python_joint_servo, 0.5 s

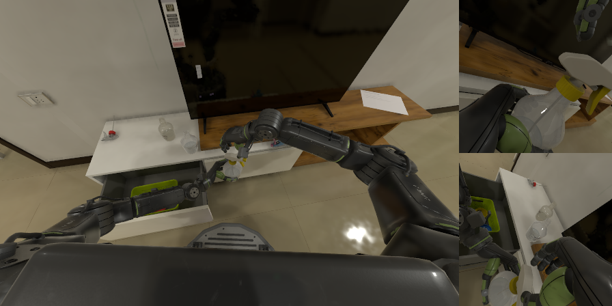R joints 61 30 -73 108 57 -63 15, 436 4 645, 0 -1 -100, 52 86 -1, 43, tips 15 18 124, 22 76 125, 4 75 125, -13 76 122, -27 78 109. L joints 26 33 -78 83 89 18 32, 440 -6 491, 13 -93 -34, -99 -14 0, 68, tips 14 -5 124, 21 -88 125, 4 -88 125, -13 -87 122, -28 -89 109. Torso joints 182. Base. Camera 93 3 1140, 57 2 -82, 4 -100 0
right.servo_j([1.057, 0.532, -1.276, 1.893, 0.998, -1.099, 0.262])
right.gripper.move(0.043)
right.move_thumb(0.015, 0.018, 0.124)
right.move_index(0.022, 0.076, 0.125)
right.move_middle(0.004, 0.075, 0.125)
right.move_ring(-0.013, 0.076, 0.122)
right.move_little(-0.027, 0.078, 0.109)
left.servo_j([0.460, 0.571, -1.356, 1.452, 1.551, 0.318, 0.555])
left.gripper.move(0.068)
left.move_thumb(0.014, -0.005, 0.124)
left.move_index(0.021, -0.088, 0.125)
left.move_middle(0.004, -0.088, 0.125)
left.move_ring(-0.013, -0.087, 0.122)
left.move_little(-0.028, -0.089, 0.109)
torso.move(0.182)
base.move(0.000, 0.000, 0.000)

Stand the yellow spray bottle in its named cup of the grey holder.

right.servo_j([1.201, 0.417, -1.344, 1.489, 1.757, -1.231, -0.988])
right.gripper.move(0.042)
right.move_little(-0.028, 0.077, 0.110)
left.servo_j([0.459, 0.573, -1.352, 1.457, 1.559, 0.314, 0.546])
left.gripper.move(0.053)
left.move_thumb(0.016, -0.030, 0.122)
left.move_index(0.021, -0.075, 0.125)
left.move_middle(0.004, -0.081, 0.124)
left.move_ring(-0.013, -0.084, 0.122)
left.move_little(-0.027, -0.090, 0.109)
torso.move(0.181)
